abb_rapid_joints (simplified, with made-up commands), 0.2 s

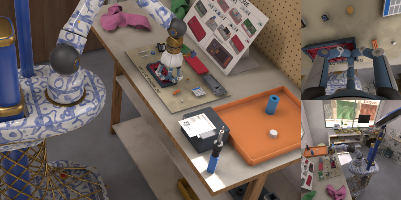R joints 134 -44 105 111 47 64 74, 471 -61 37, 0 0 -100, -54 -84 0, 2, tips 0 -9 133, 9 5 133, -8 4 133. Torso joints 547. Base. Camera -265 -1440 1351, 32 66 -68, 93 -35 10
MoveAbsJ [133.6,-43.6,104.9,111.3,47.4,64.5,74.0], v10, fine, tool0;
g_MoveTo 2.4;
Set_thumb [0.0,-8.7,133.1];
Set_index [9.0,4.8,132.7];
Set_middle [-7.6,4.2,133.1];
Set_torso [547.2];
Set_base [0.0,0.0,0.0];

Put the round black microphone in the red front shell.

MoveAbsJ [133.7,-43.8,105.2,111.8,47.7,64.0,73.6], v20, fine, tool0;
g_MoveTo 0.0;
Set_thumb [0.0,-6.3,131.4];
Set_index [5.9,3.0,130.4];
Set_middle [-4.2,2.3,130.7];
Set_base [-0.1,0.1,0.0];
